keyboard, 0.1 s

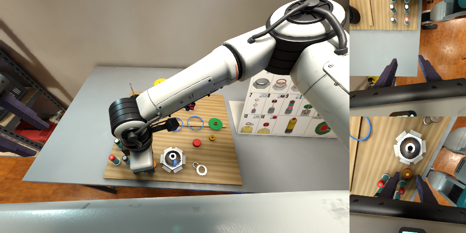R -84 463 138, 0 100 0, 19 0 -98, 50. L -344 299 146, 0 100 0, 11 0 -99, 63. Base. Head -2 55. Camera 1323, 0 82 57, 100 0 0

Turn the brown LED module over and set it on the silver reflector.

R> f5
